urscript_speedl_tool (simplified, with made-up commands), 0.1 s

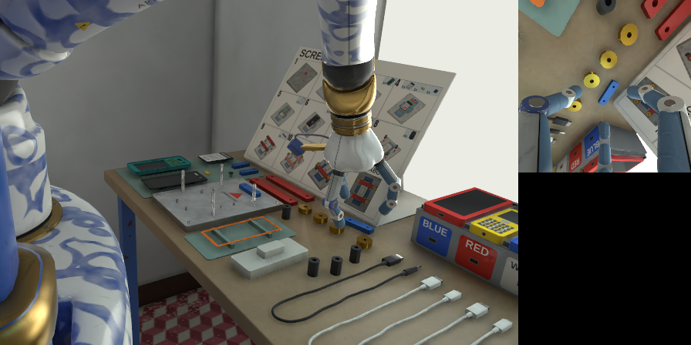R 182 312 705, 21 96 20, 68 -29 67, 74, tips 0 -45 146, 39 23 146, -39 23 146. Base. Camera 359, 2 35 94, 100 -6 0

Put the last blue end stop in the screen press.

speedl(in_tool([0.000, 0.000, 0.000, 0.00, 0.00, 0.00]), a=5)
rq_move(121)
set_thumb([0.000, 0.017, -0.004])
set_index([0.000, 0.000, 0.000])
set_middle([0.000, 0.000, 0.000])
set_base([0.000, 0.000, 0.00])
